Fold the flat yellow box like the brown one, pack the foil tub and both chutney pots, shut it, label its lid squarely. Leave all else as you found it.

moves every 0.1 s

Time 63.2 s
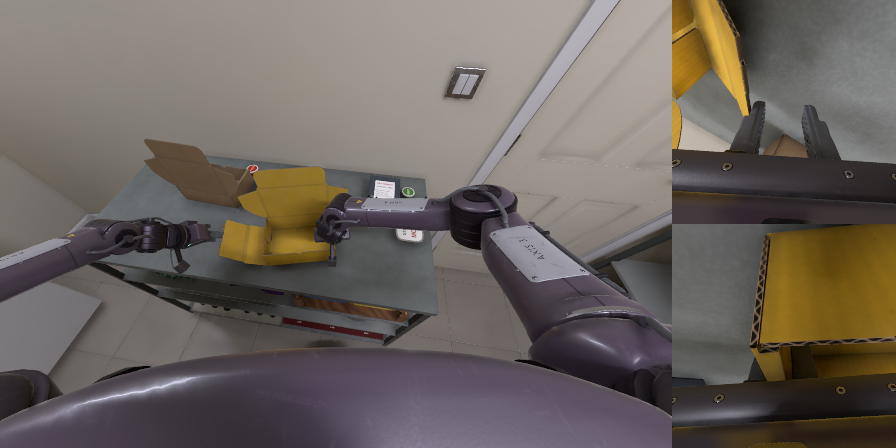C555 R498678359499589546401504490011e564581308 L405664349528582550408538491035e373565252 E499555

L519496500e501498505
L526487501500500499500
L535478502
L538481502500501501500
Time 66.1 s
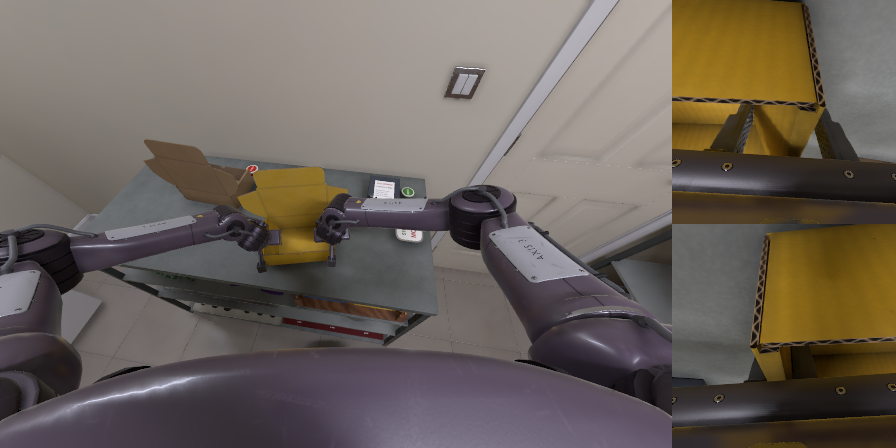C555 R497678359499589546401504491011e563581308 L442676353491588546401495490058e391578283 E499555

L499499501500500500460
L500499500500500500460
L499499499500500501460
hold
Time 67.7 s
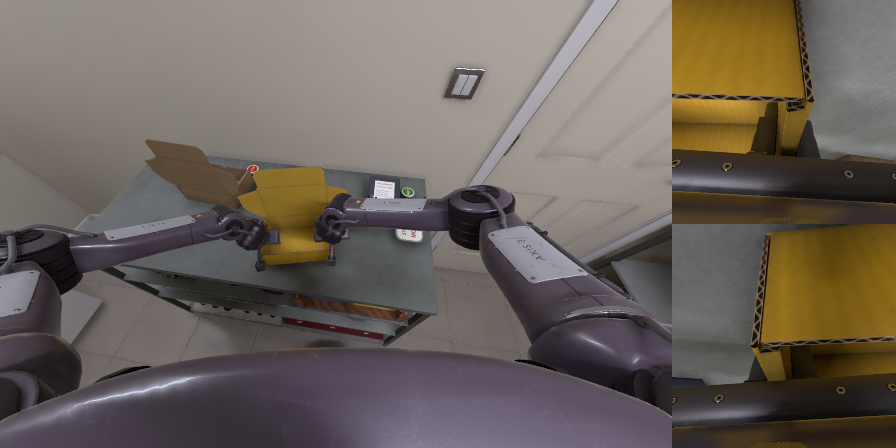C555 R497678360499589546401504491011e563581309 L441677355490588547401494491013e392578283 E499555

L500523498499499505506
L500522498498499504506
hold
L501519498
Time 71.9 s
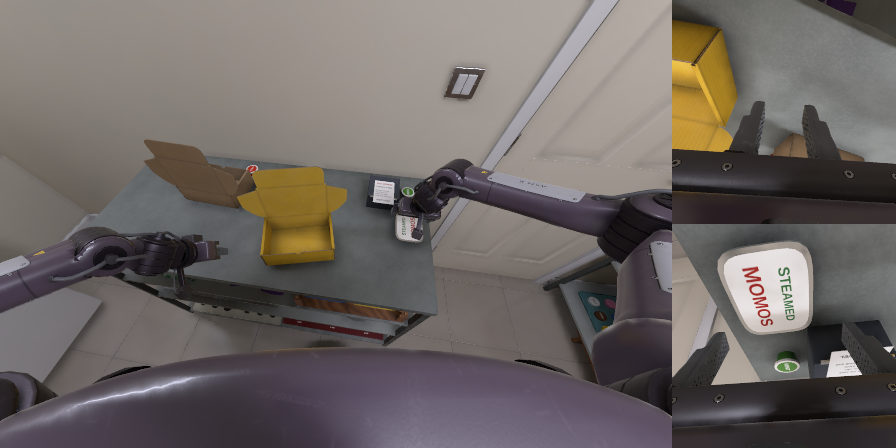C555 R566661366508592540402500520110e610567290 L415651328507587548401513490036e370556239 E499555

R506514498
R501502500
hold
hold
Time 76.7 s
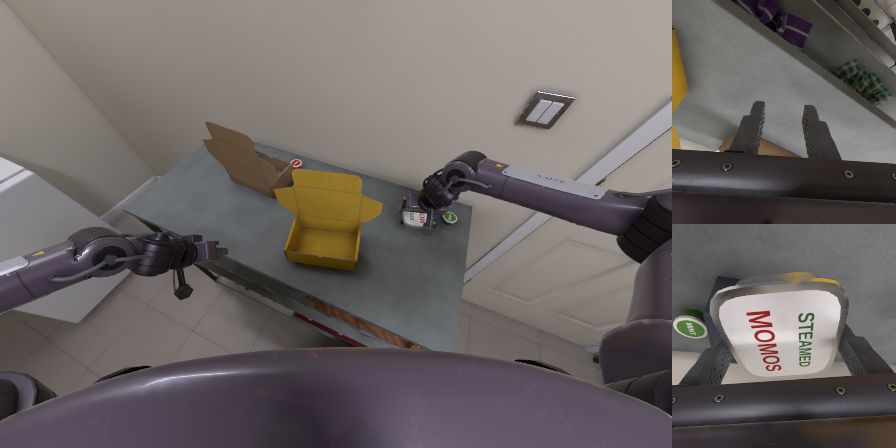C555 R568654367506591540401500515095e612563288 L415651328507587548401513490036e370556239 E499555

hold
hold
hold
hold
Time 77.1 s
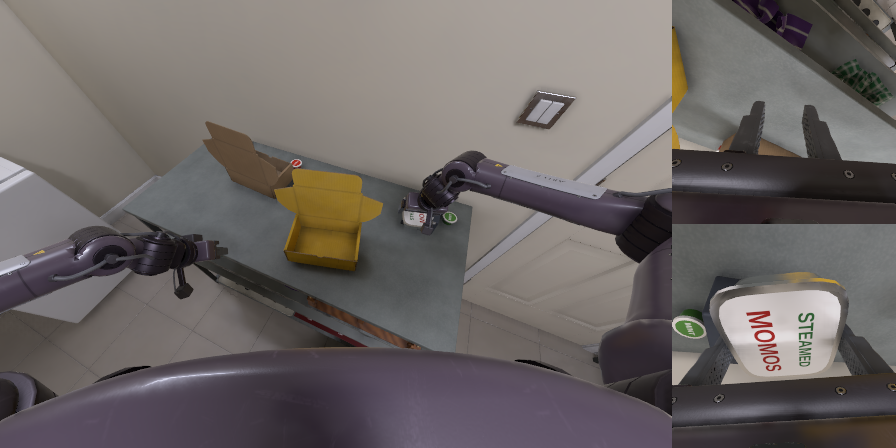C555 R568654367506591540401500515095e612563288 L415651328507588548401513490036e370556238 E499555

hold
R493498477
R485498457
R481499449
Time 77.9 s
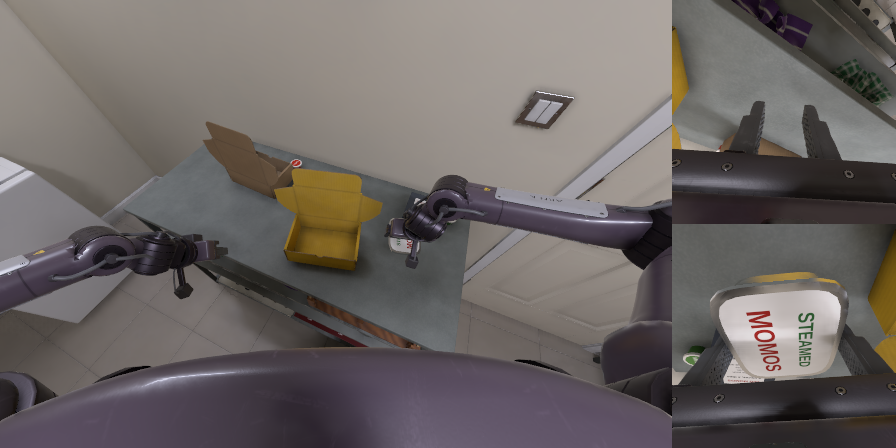C555 R551654343506591540401500515095e612565289 L415651328507587548401513490036e370556239 E499555

R448499502e459509535
R448499506e455508533
R448499505e453508529
R448498504e451507525
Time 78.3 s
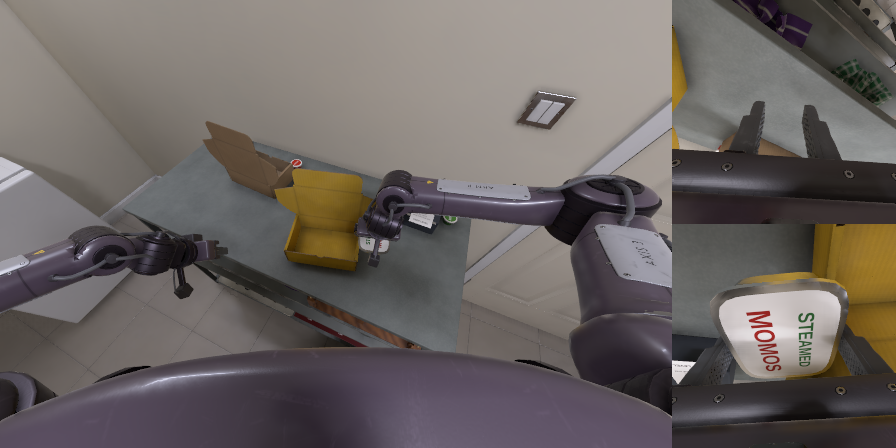C555 R528654345507591540401501515095e593569302 L415651328507587548401513490036e370556238 E499555

R449498504e450505521
R449499505e450509515
R449499506501501501500e451512510
R450499506e450511506
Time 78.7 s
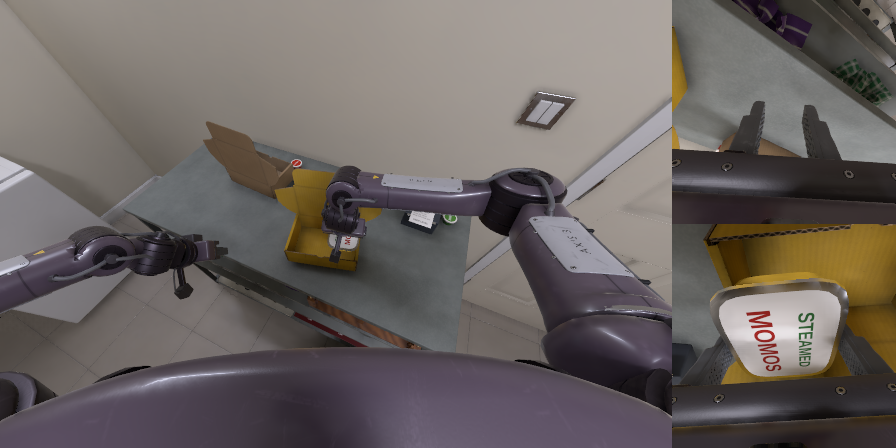C555 R505654348506591540401500516095e572573309 L415651328507587548401513490036e371556239 E499555

R451500507e449505504
R456503509
R465506509
R481504506
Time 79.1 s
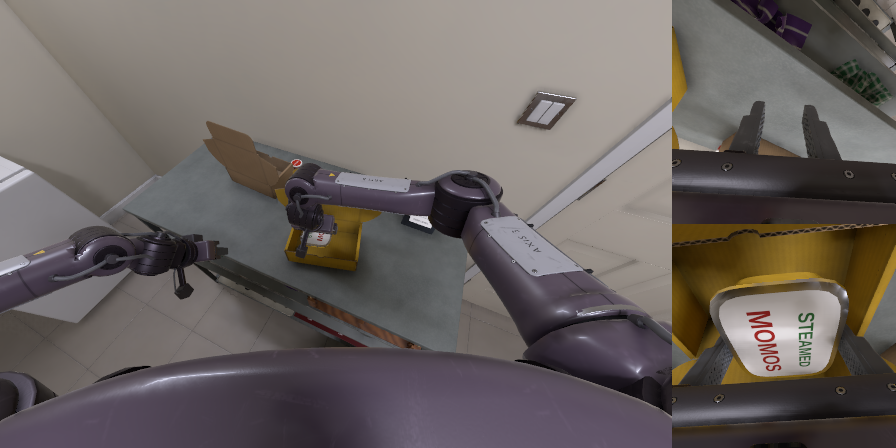C555 R486656352507591540401500516095e552575309 L415651328507587548401513490036e371556239 E499555

hold
hold
hold
hold
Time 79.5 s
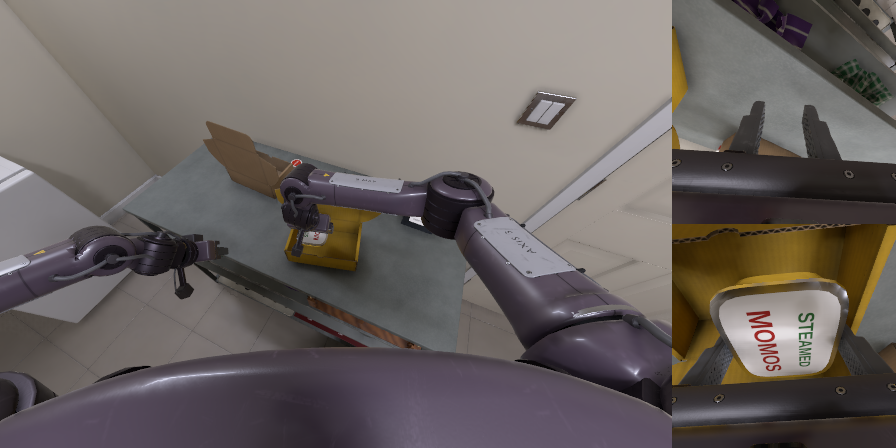C555 R484656352506591540401500516095e550575309 L415651328507587548401513490036e371556239 E499555

hold
hold
R500499499
hold
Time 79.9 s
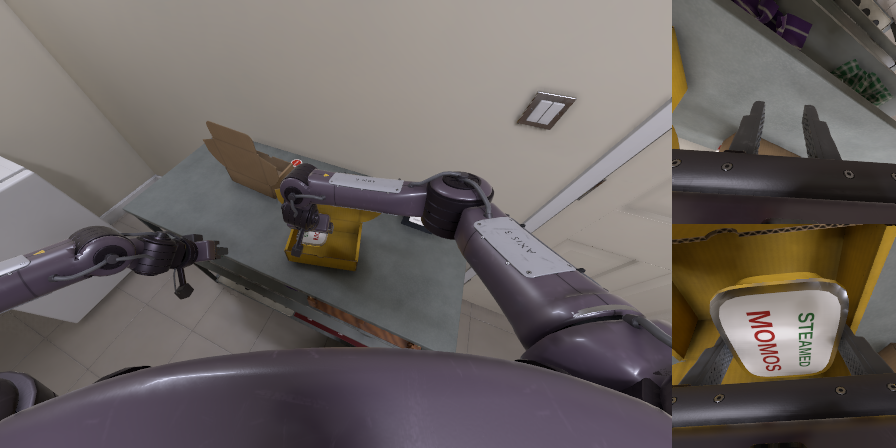C555 R484656352506591540401500516095e551575309 L415651328507587548401514490036e371556239 E499555

hold
hold
R503519499
R504539500
R503543500e495528489
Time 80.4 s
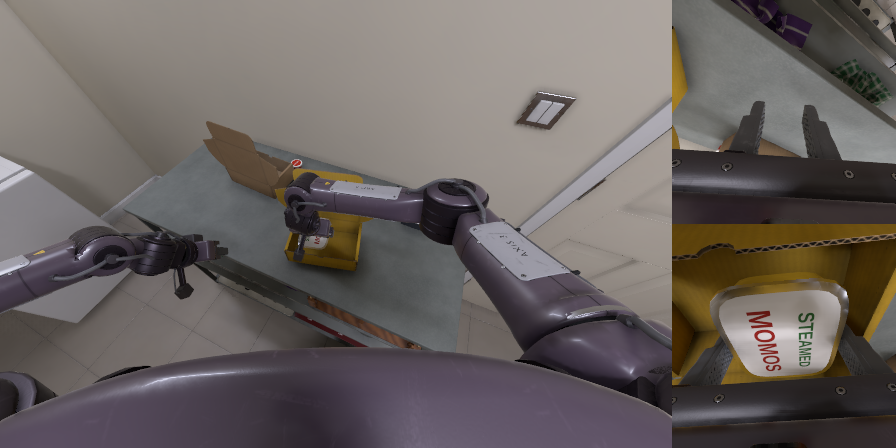C555 R485665353506591540401500516095e550579308 L415651328507587548401513490036e371556239 E499555

R502536500500500500500e496530487
R502525498
R501514498500500500511
hold
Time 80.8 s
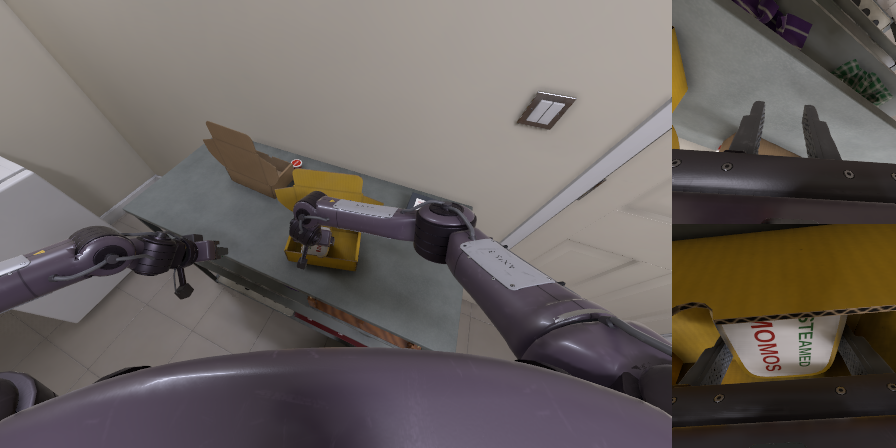C555 R485677353507591540401500516095e549588304 L415651328507587548401513490036e371556239 E499555

hold
hold
R502500499
hold
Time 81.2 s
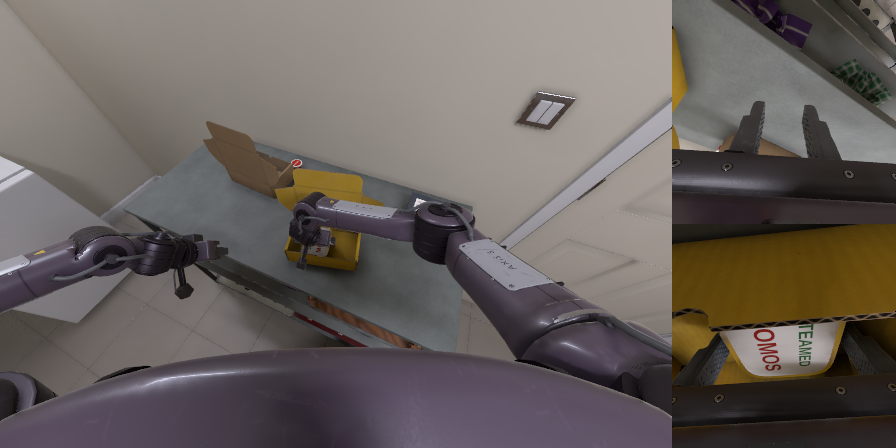C555 R485677353507591540401500516106e549588304 L415651328507587548401513490036e371556239 E499555

hold
hold
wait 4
R502476498e506500501
R504454498
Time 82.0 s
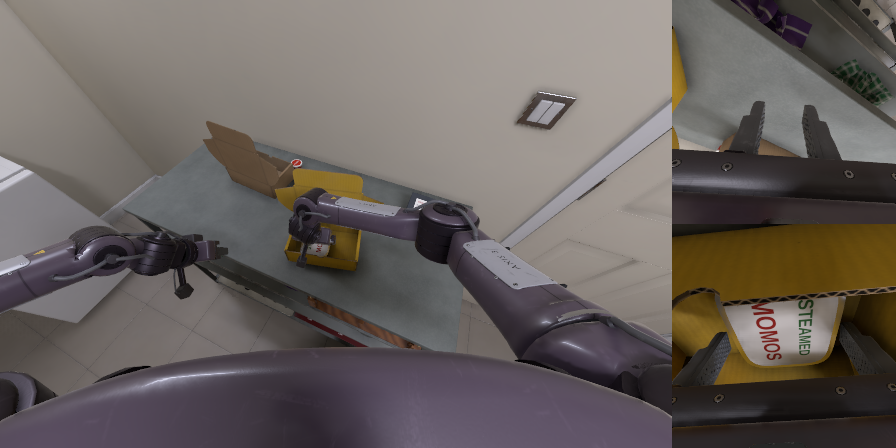C555 R485671353506591540401500516106e551588304 L415651328507587548401513490036e371556239 E499555

R512448498
R522453496e521484508
R536468494e533486506
R548484492500500500500
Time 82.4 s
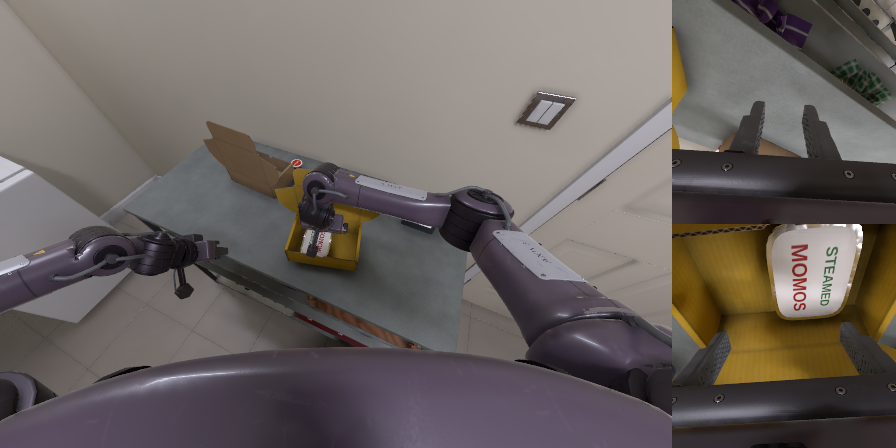C555 R497654351506591540401500516106e562582307 L415651328507587548401514490036e371556239 E499555

R554495491500497500500
R555498490501492500461
R553499490501487500500
R552499490501484500500
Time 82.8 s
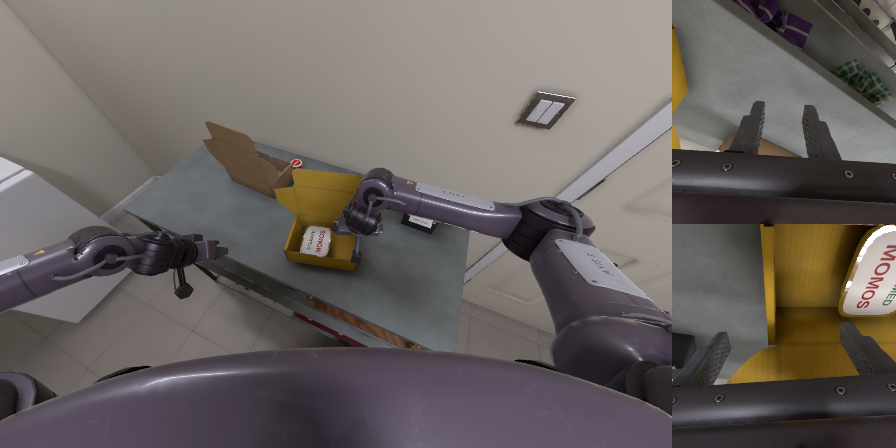C555 R519653347500591542400499501100e588582301 L415651328507587548401513490036e370556239 E499555

R551500491501483500500e561486467
R551500491501482500500e558482462
R551499491501482501500e553481456
R551500491501482501500e546481453
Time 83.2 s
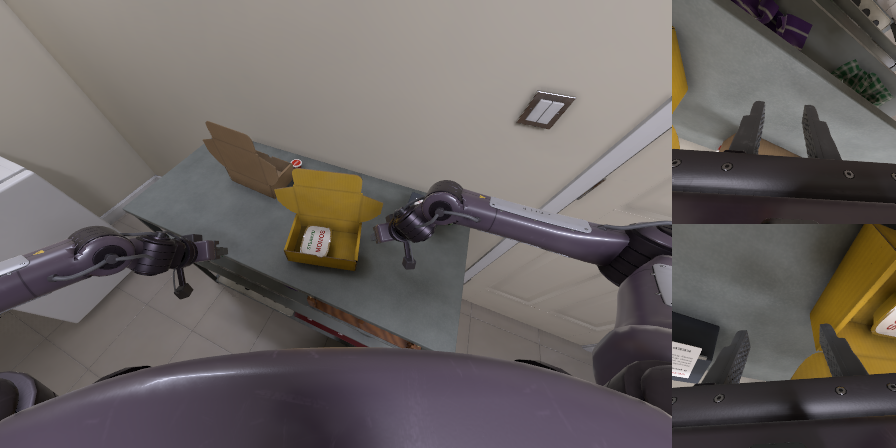C555 R541653344488590542403499475067e613575284 L415651328507587548401514490036e370556239 E499555

R552500494502482500500
R552500499502482500500
R549500509501482500500
R546500520501482500500
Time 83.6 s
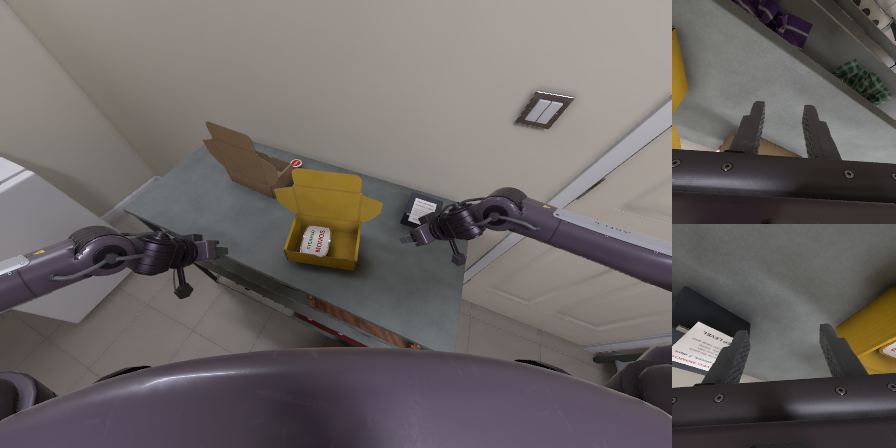C555 R563654346477589539414499449067e626567267 L415651328507587548401513490036e370556239 E499555

R544501527501482501500
R543501529501483501500
R542500529501486500500
R542500529501490500500
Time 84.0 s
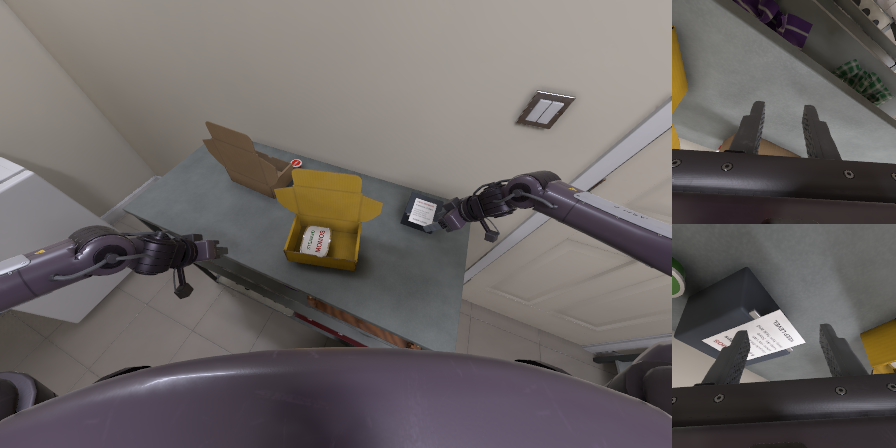C555 R582654359467588533428499431067e625566267 L415651328507587548401513490036e370556239 E499555

R542501529501495500500e489501523
R543501530e487500525
R543501530
R542505528500500499500
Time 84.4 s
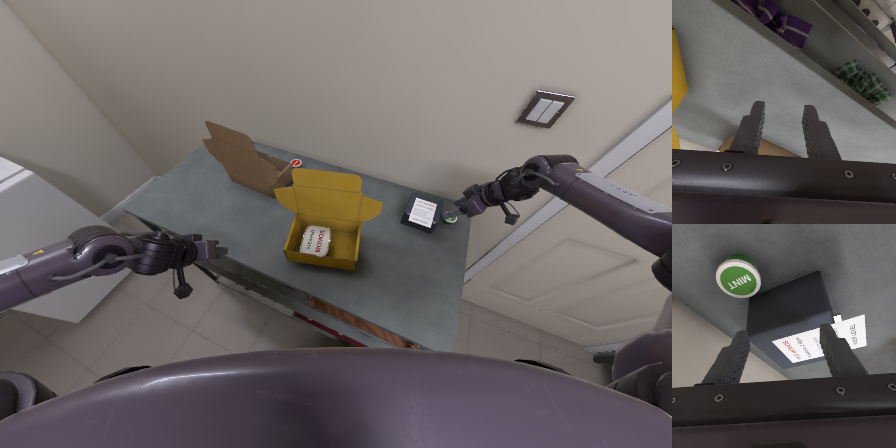C555 R601655373466588533430499428067e620566277 L415651328507587548401513490036e370556239 E499555

R535517520
R526529510
R515522502
hold
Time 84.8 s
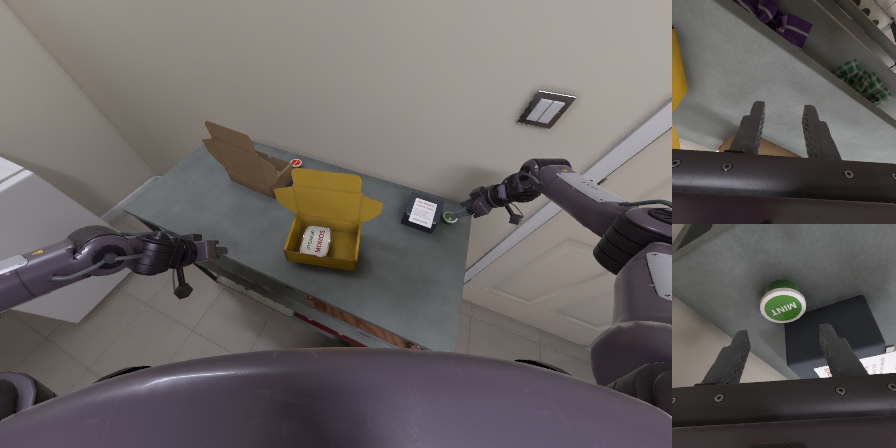C555 R610664377466588533430500428067e611571287 L415651328507588548401513490036e370556238 E499555

hold
hold
hold
hold
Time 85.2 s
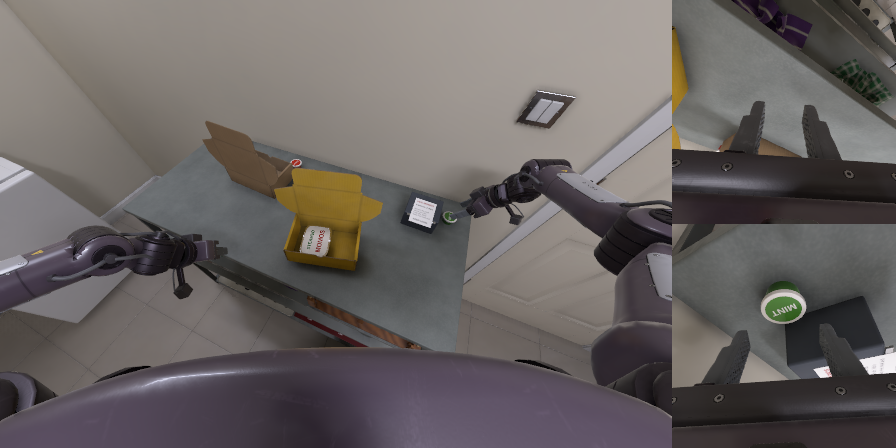C555 R610664377466588533430500429067e611571288 L415651328507587548401513490036e370556239 E499555

R498501499
R498501499
hold
hold
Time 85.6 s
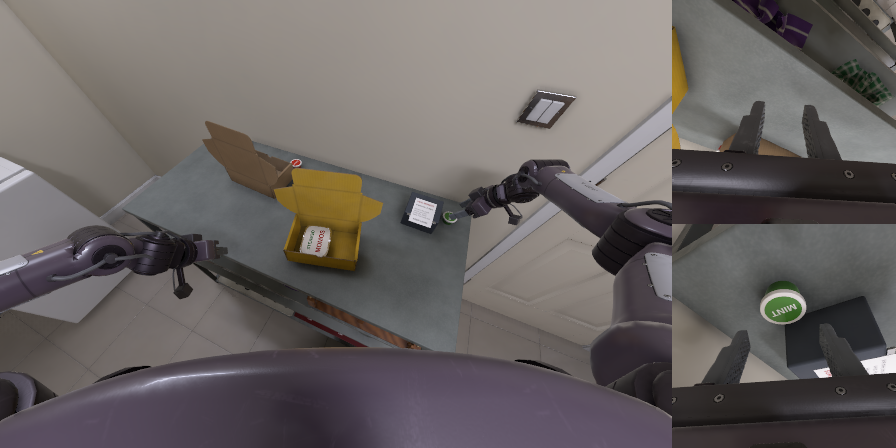C555 R610664377467588533430500429067e610572288 L415651328507587548401513490036e370556238 E499555

R498508500500500500497
R496517502
R495521503
R496520503
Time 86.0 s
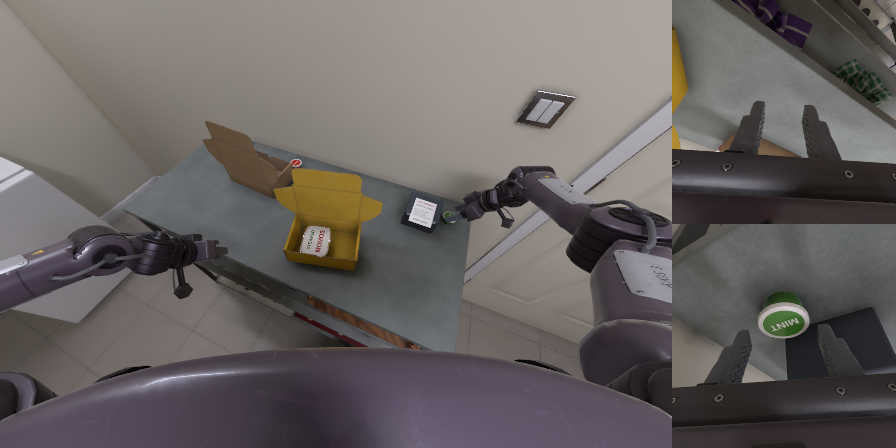C555 R608672379466588532430500428064e605575291 L415651328507587548401513490036e370556238 E499555

R497517501
R498512500501500500497
R499506499
R499502498500500500497
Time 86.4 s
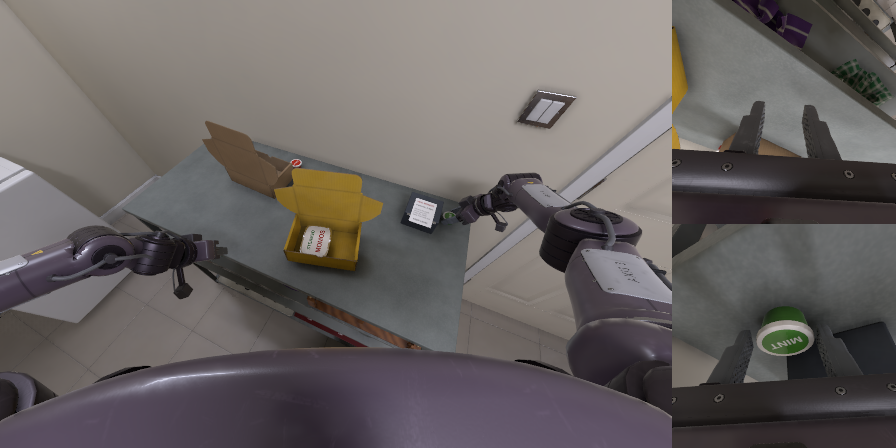C555 R608677380466588533430500428058e599580295 L415651328507587548401513490036e370556238 E499555

hold
R498499498500500500497
hold
R500498497500500500497
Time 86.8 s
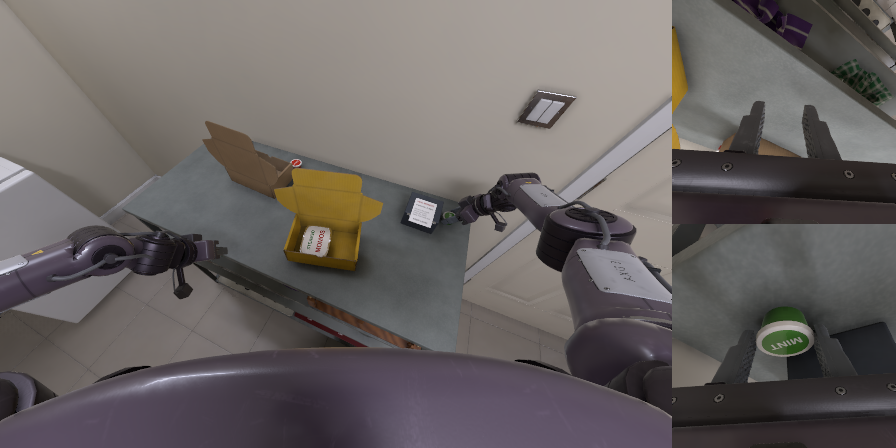C555 R608677380466588533430500428052e598580295 L415651328507587548401513490036e370556238 E499555

hold
R500498498500500500497
hold
R499499498501500500497
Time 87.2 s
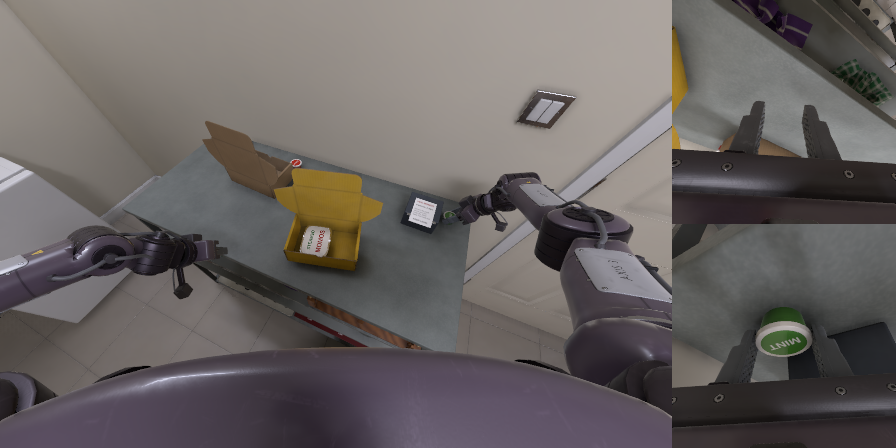C555 R608677380466588533430500428051e597580296 L415651328507587548401513490036e370556238 E499555

hold
R499499497500500500497
R499499497
R499495497
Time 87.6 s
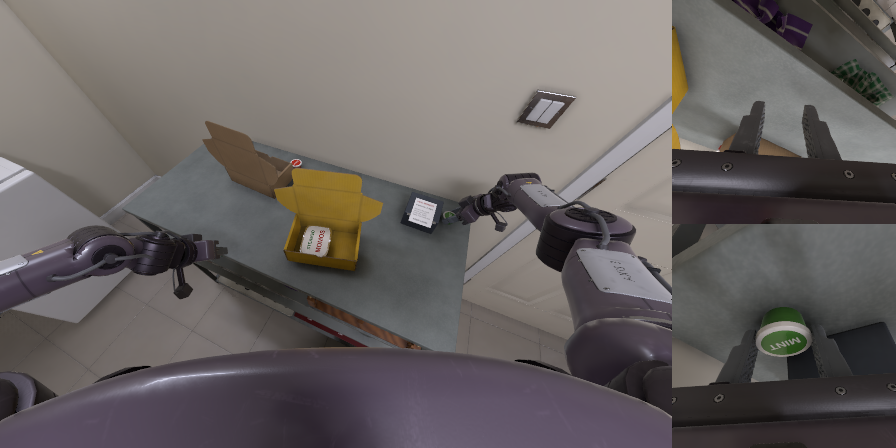C555 R608677380466588533430500428050e598580295 L415651328507587548401513490036e370556238 E499555

R500476496
R500455495
R496447491
R487451485500501500500
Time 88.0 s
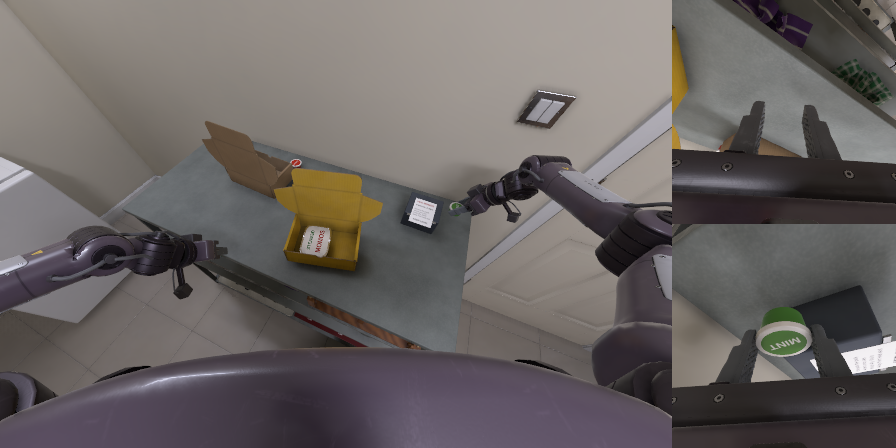C555 R607659377466588533430500429050e611572287 L415651328507587548401513490036e370556238 E499555

R474468478500504500500
R464486473500508500500
R458495471500512501500
R456497470500515501500
